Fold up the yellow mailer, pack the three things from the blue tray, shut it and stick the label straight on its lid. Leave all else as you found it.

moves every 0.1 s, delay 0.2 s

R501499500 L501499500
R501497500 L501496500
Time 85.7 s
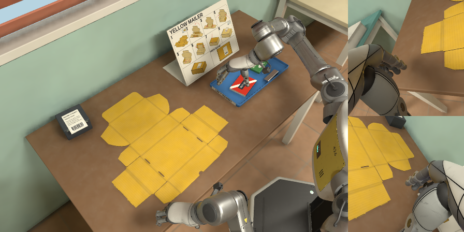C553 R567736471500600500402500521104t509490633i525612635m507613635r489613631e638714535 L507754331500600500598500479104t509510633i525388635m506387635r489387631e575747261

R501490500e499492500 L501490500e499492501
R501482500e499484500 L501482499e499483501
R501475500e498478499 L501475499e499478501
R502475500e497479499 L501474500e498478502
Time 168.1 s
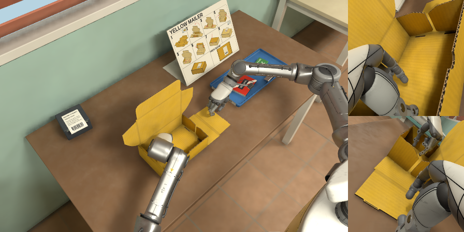C553 R553778464488598488428483433019t516526622i517575623m507547580r489543571e653715456 L496777409500600500496500400027t514480634i517419635m507453580r489456571e480746299

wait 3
R501510499 L498510499
R502519498501501500500 L497519499500501500500
R500516497 L498516500
R498505497
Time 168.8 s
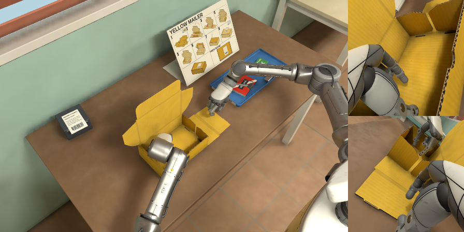C553 R553781464488599488427483433019t516526622i517575623m507547580r489543571e653717455 L495780409500600500496500400027t514480634i517419635m507453580r489456571e480748299

R496501496 Li499498501
R494501495 Li499497501
R494501495 Lt500499501
R494501495 L499508498
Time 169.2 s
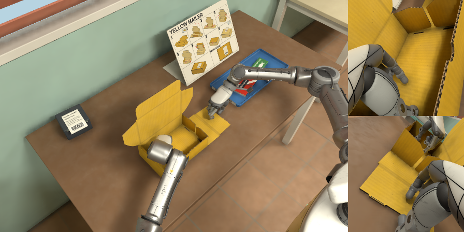C553 R552784463488599489427483434018t516526622i517575623m507547580r489543571e652718455 L495781410500600500495500400027t513481634i517421635m507453580r489456571e480748299

R495500496 Lt500498501i499495501
R496498497499500501500
R497495497t501505500
R497492498t501507500 L499508498500500500500i499494500
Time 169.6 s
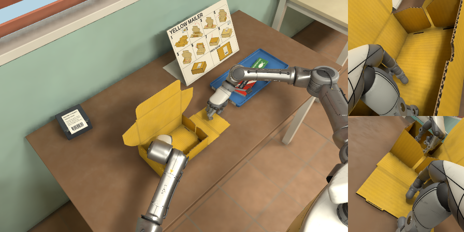C553 R551783462488599489427484434022t515522622i517575623m507547580r489543571e651718455 L495781410500600500495500400027t513480634i516421635m507453580r489456571e480748299

R496487497499500501500e497493501
R495482495498500502500t502509499 Lt500498499
R492477492498499503500t502511498 Li499495500
R489475489498499503500t502512498
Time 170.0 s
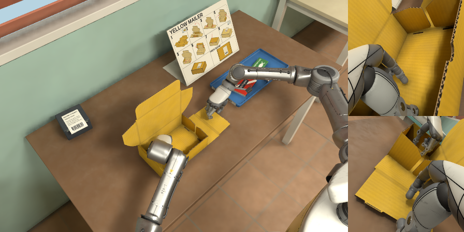C553 R550780462486598488427482435024t515520624i517575623m507547580r489543571e652716456 L495781410500600500495500400027t514480635i516419635m507453580r489456571e480747299

R487475486496500504500t503514497 Li500495501
R486479485495500505500t503515497 L501508499
R487485486495499505500t503516497
R489492488495499504500 Li501494501
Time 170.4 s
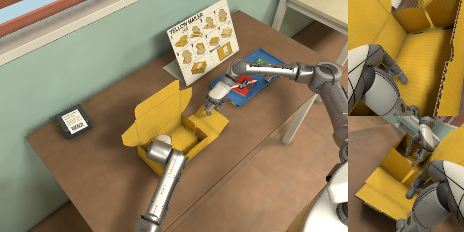C553 R547770459481597485428476435024t515521623i517575623m507547580r489543571e652713456 L495781410500600500495500400028t513481634i516419635m507453580r489456571e480748299

R493498491t502510499 Lt501497500
R499501497
R509503507501500499500t500501501e504496500 Lt501497500
R518505516503500497500t500498502
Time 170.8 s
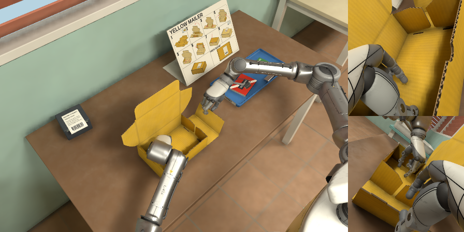C553 R543766455478595480429470436009t517535619i517575623m507547580r489543571e651714456 L495781409500600501495501400028t513481634i516419635m507453580r489456571e480748299

R520511518503500496500t499494502 Lt501496501
R518520516503500496500t499492502
R512529510t499493501 L501508499
R507531506t499495500
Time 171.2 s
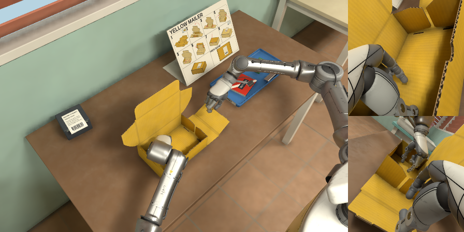C553 R549768460481597483428474435011t517534621i517575623m507547580r489543571e653713456 L495781409500600501495501400028t514480634i516419635m507453580r489456571e480748299

R503521503501500499500
hold
hold
Lt501496499i500496501
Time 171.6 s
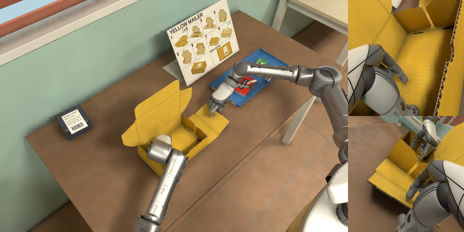C553 R553780464483597485428477435018t516527622i517575623m507547580r489543571e654718455 L495781409500600500495500400028t513480635i516418635m507453580r489456571e480748299

R499501499
R495506496499500501500
R490511493
R487509490498500502500e488506500
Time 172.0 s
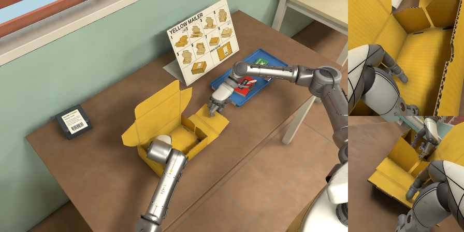C553 R552780464483597485428478435018t516526622i517575623m507547580r489543571e653719455 L495781410500600501495501400027t514479634i516418636m507453580r489456571e480748299

R486502488498500503500e490504500 Lt500497500
R487492488497500503500 Li500496500
R490484490497500503500
R491478492496500504500 Lt500498500
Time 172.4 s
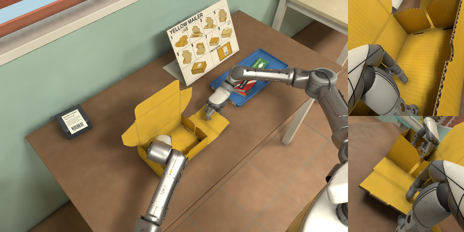C553 R548783460481597482429474435018t516526622i517575623m507547580r489543571e651721455 L495781410500600501495501400027t514479634i516418636m507453580r489456571e480748299

R492475492496500505500
R490473491495500506500
R488470489494500507500
R485468486492500508500e496499500 Li500497501
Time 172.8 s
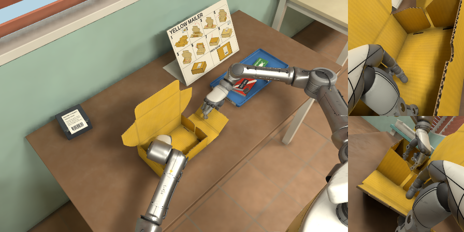C553 R543773456474594477431466437019t516526622i517575623m507547580r489543571e651720455 L495781410500600500495500400027t514479634i516418635m507453580r489456571e480748299

R483466484491500510500t500501500e495500500
R480466482490500511500t500502500
R478469480490500511500e490516498
R475475477490500511500e487525496
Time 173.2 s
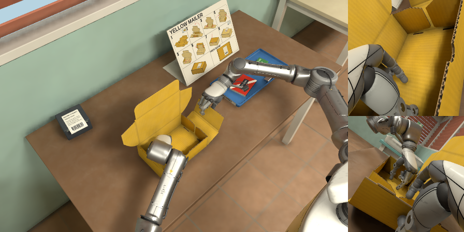C553 R537761451465588468435452441020t515525622i517575623m507547580r489543571e650719455 L495781410500600501495501400027t514480634i516419636m507453580r489456571e480748299

R472481474490500511500t501503500e483531494 Li500497500
R469487472491500509500e478532492
R469493471493500508500e476527492 Lt500498500
R471501473495501505500e477519493
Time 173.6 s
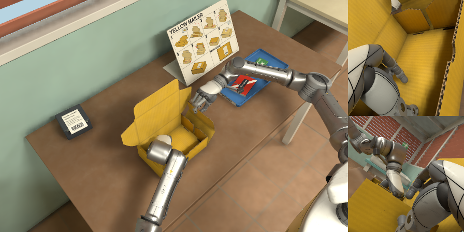C553 R525749440451575455445433450019t516526622i517575623m507547580r489543571e643730453 L495781410500600501495501400027t514479634i516418636m507453580r489456571e480748299

R476509478497501503500e480515494
R493517493e493515495 Lt500499500
R511524509e506515496
R521527518501500499500e512510498
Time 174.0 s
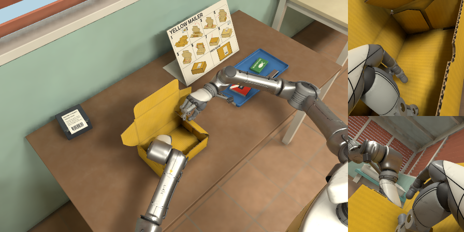C553 R514750430446569451449427454016t516528622i517575623m507547580r489543571e637737451 L495781410500600500495500400027t514479634i516418635m507453580r489456571e480748299

R520527518503500497500t500498500
R512528511507500493500t499496501
R504528503509500489500t499492502
R498522498511499487500t498490504
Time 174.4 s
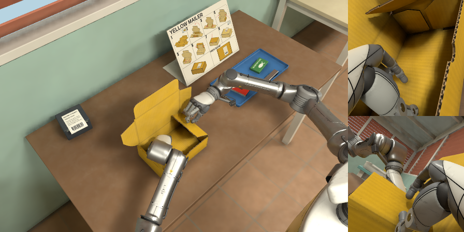C553 R522760437448571454447430452012t517533620i517575623m507547580r489543571e642738451 L495781410500600500495500400027t514479634i516418635m507453580r489456571e480748299

R496519495513499485500t497485506
R495513494514500485500t497488504 Li500498501
R497505497515501485500t500499500e486464507
R498503498515500485500t500503499i500498501
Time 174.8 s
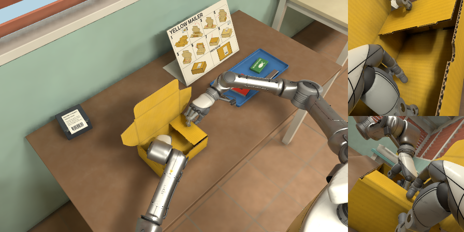C553 R522768437463586466436450442021t515524623i517576623m507547580r489543571e638730453 L495781410500600500495500400028t514480634i516418635m507453580r489456571e480748299

R498503498514500485500
R497504497514500485500
R497504497513500486500i500498500 Lt500500501i500498500
R498502498508500491500t500501500
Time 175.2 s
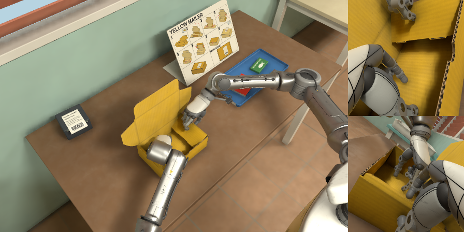C553 R522769437480596482429473435020t516525622i517576624m507547580r489543571e633719455 L495781410500600501495501400027t514479634i516419636m507453580r489456571e480748299

R500501499504500496500
hold
hold
hold
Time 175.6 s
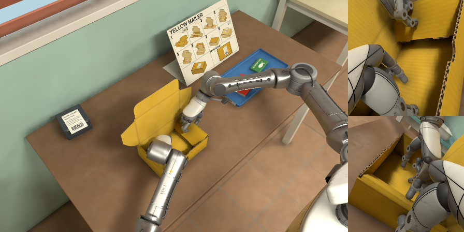C553 R522771437494600494426492433019t516526622i517575624m507547580r489543571e628712454 L495781410500600500495500400027t514479634i516418635m507453580r489456571e480748299

R500500500t500506499i501494498
R500501501m500500498r500500498 Lt500501500
R500501502t500506499
R500500502t500506499i501495499m500500497r500500497 Li500499500
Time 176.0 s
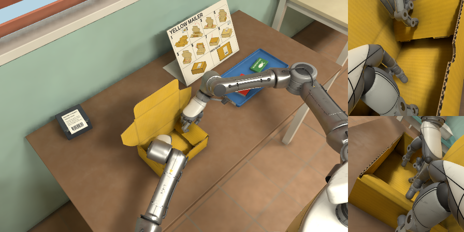C553 R522771437494600495426492433018t516526622i517574623m507547580r489543571e628713454 L495781410500600500495500400027t514479635i516418635m507453580r489456571e480748299

R500500502t500506499i501494499
R500501502t500507498i501493498m500500498r500501498
R500501502t500508498i501492498m500500498 Lt500501500
R500501503t500508498i501492497r500501498
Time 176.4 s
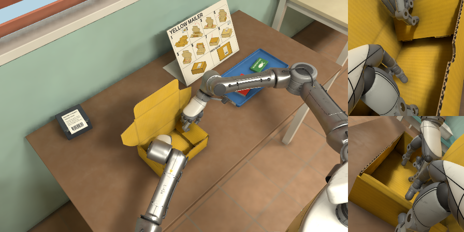C553 R522771438494600494426492433013t516530622i518571623m507547577r489544568e628713454 L495781410500600500495500400027t514479634i516418635m507453580r489456571e480748299

Rt500509498i501492497
R500501504t500510498i501491497m500499498 Lt500501500
R500501505t500510497
R501501505t501511497i502491497r500500499 Lt500502500
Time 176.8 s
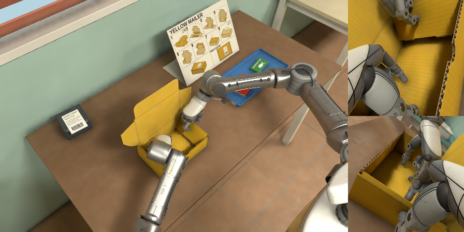C553 R522771438494600495426492433011t517531622i518568622m507548576r489545566e628713454 L495781410500600500495500400027t514479634i516418635m507453580r489456571e480748299

R501501505t501512497i502490497 Li501501501
R501502505t501513496i502489496m500499498 Lt500498500i501503500
Rt501514496i502488496r500500499 Lt500493499i501509499m500500498r500500498
Rt501515495i501488495 Lt501487498i502514498m500500496r500500497
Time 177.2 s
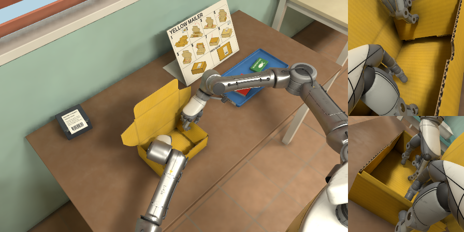C553 R522771439494600495426492433008t517533622i519566623m507549575r489545565e628713454 L495781410500600501495501400027t514479633i516417635m507453580r489456571e480748299

Rt501516495i501488495 Lt501488498r500500497
Rt502517494i502488494 Lt500490499i501510499m500500497r500500497
Rt501518494i502487494m500498499r500500499 Lt499499500i500503500m500500497r500500497
R501502502t502518493i503486493 Lt499504501i500500501m500500497r500500497
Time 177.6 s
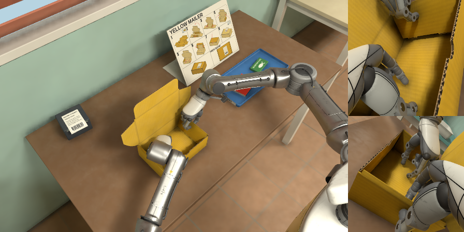C553 R522771440494600495426492433004t517536622i519563622m507549573r489545565e628713454 L495781410500600501495501400017t515472633i517425634m507453577r489456569e480748299

R501503502t502518493i503485493m500499499r500501499 Lt498507502i500497501m500500497r500499497
R501506501t501518493i503484492m500500499r500501498 Lt498508502i500496501m500499498
R500509501t501514495i502487494m500500498r500501498 Lm500499500r500499500
R500511501t501512496i501489495m500500498r500501498 Lt498509501i500495501m500500502r500500502
